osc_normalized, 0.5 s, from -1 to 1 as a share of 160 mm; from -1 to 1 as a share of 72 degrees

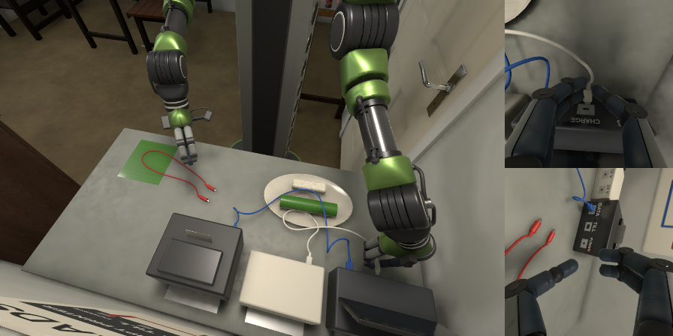R 440 -23 130, 68 55 -49, 33 37 87, 25, tips 0 -22 130, 12 20 131, -12 20 131. L 469 483 47, 9 -1 -100, -14 99 -2, 6, tips 0 12 146, 12 -10 147, -12 -13 147. Base. Camera 701 258 635, -51 -21 -83, -39 92 0

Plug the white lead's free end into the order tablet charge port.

[0.004, -0.043, -0.087, -0.206, -0.106, 0.340, 0.27, 0.000, -0.010, 0.000, 0.000, 0.016, 0.000, 0.000, 0.016, 0.000, 0.000, 0.000, 0.000, 0.000, 0.000, 0.000, 1.00, 0.000, 0.000, 0.000, 0.000, 0.000, 0.000, 0.000, 0.000, 0.000, 0.000, 0.000, 0.000]
